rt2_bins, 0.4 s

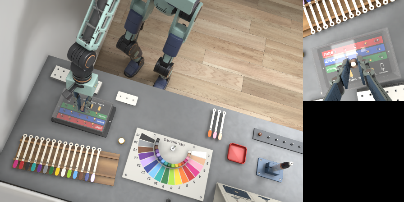R 688 26 90, 25 7 -97, 28 -96 1, 21. Base. Camera 942 356 1161, -37 -10 -92, -53 84 11

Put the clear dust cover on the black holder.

0 128 128 126 126 129 128 171 128 128 128
